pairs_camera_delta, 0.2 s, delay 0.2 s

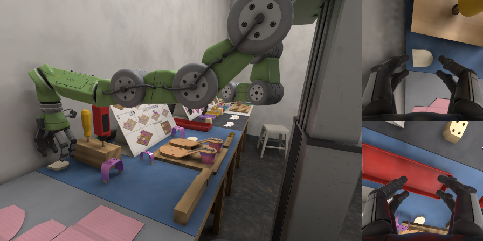R 102 -53 1168, -4 96 26, 100 6 -7, 62, tips 18 -39 147, 18 39 147, -18 39 147, -18 -39 146. L -427 114 639, -4 96 27, 95 13 -30, 59, tips 18 39 147, 18 -35 147, -18 -39 146, -18 40 146. Base. Camera 347, 4 -97 -26

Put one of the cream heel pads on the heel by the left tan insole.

R: position x=-1 y=+1 z=+0 rotation rx=-0.1 ry=+0.0 rz=-0.1 grip=+1 index index_x=+0 index_y=+0 index_z=+0 middle middle_x=+0 middle_y=+0 middle_z=+0 ring ring_x=+0 ring_y=+0 ring_z=+0 | L: position x=-3 y=+12 z=+5 rotation rx=-0.1 ry=-0.1 rz=-0.2 grip=+8 index index_x=+0 index_y=-7 index_z=-1 middle middle_x=+0 middle_y=-1 middle_z=+0 ring ring_x=+0 ring_y=+0 ring_z=+0
